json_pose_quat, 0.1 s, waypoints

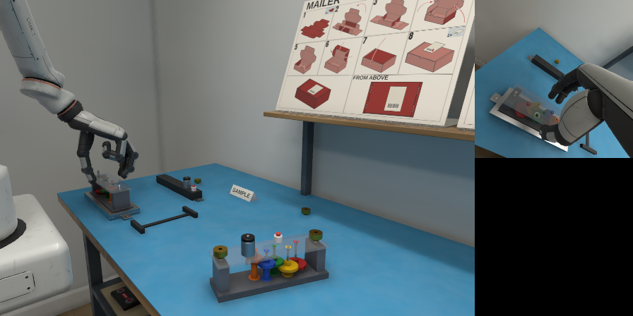R 395 370 96, 2 1 -100, 100 -2 2, 64, tips 21 23 177, 34 107 178, 9 107 178, -14 60 81, -32 59 73. Base. Camera 93 -605 361, 61 76 -23, 78 -62 -1
{"arm": {"position": [0.395, 0.370, 0.096], "rotation": [0.003, 0.715, 0.699, 0.012], "gripper": 0.064, "thumb": [0.021, 0.023, 0.177], "index": [0.034, 0.107, 0.178], "middle": [0.009, 0.107, 0.178], "ring": [-0.014, 0.060, 0.081], "little": [-0.032, 0.059, 0.073]}, "base": [0.000, 0.000, 0.000]}

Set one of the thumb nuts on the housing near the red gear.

{"arm": {"position": [0.395, 0.370, 0.099], "rotation": [0.003, 0.715, 0.699, 0.011], "gripper": 0.069, "thumb": [0.021, 0.022, 0.177], "index": [0.034, 0.110, 0.178], "middle": [0.009, 0.111, 0.178], "ring": [-0.014, 0.058, 0.087], "little": [-0.031, 0.057, 0.079]}}
